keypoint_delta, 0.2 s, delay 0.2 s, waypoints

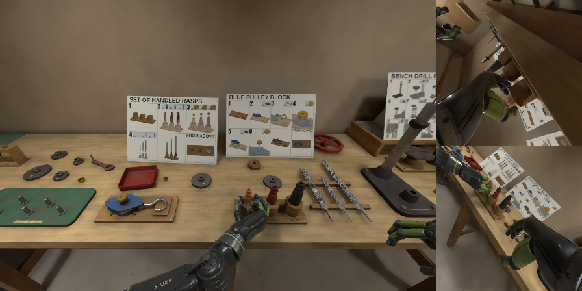R 414 402 168, -13 97 22, -50 -25 83, 48, tips 15 16 124, 24 78 125, 6 79 125, -10 41 65, -21 39 60. L 94 445 344, -1 -1 100, -100 0 -1, 35, tips 15 -23 124, 23 -74 125, 7 -72 125, -10 -41 60, -22 -40 55. Base. Camera 518, 0 57 82, 100 0 0

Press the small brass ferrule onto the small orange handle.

R500500501502501495498499502t500500500r500500500l501500500 L500499500505500500496500500t500500500i500503500m499501500r500500505l501502504 B499499500
